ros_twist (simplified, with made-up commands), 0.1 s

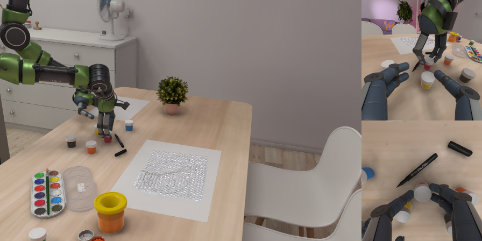R 419 90 43, 0 0 -100, 9 -100 0, 29, tips 0 -23 145, 12 23 147, -12 24 147. L 346 165 73, 81 -52 -29, -54 -84 1, 50, tips 0 34 145, 12 -33 146, -12 -33 146. Camera 909 -950 569, -19 91 -38, 97 23 6

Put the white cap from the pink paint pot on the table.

right_twist: {linear: {x: 0.000, y: 0.000, z: 0.000}, angular: {x: 0.00, y: 0.00, z: 0.00}}
right_gripper: {position: 0.012}
right_thumb: {thumb_x: 0.000, thumb_y: 0.012, thumb_z: 0.001}
right_index: {index_x: 0.000, index_y: -0.010, index_z: -0.004}
right_middle: {middle_x: 0.000, middle_y: -0.020, middle_z: -0.003}
left_twist: {linear: {x: 0.000, y: 0.000, z: 0.000}, angular: {x: 0.00, y: 0.00, z: 0.00}}
left_gripper: {position: 0.050}
left_thumb: {thumb_x: 0.000, thumb_y: 0.000, thumb_z: 0.000}
left_index: {index_x: 0.000, index_y: 0.000, index_z: 0.000}
left_middle: {middle_x: 0.000, middle_y: 0.000, middle_z: 0.000}
